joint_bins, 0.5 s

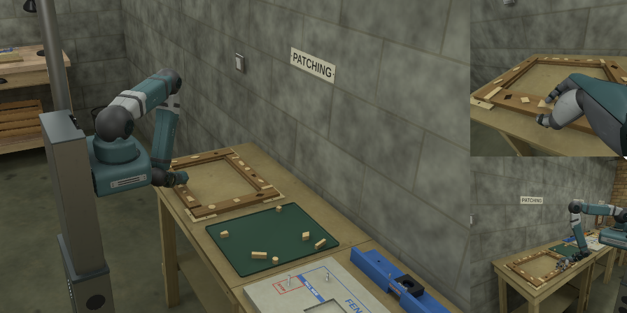R joints -40 78 127 -80 58, 353 294 43, 3 70 -72, 100 -4 0, 17, tips 15 24 125, 15 69 126, 6 43 74. Torso joints 862. Base. Camera -255 -1377 1073, 42 78 -46, 88 -47 0

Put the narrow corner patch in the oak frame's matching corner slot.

166 96 139 169 97 110 128 123 128 128 132 128 128 128 128 128 128 128 128
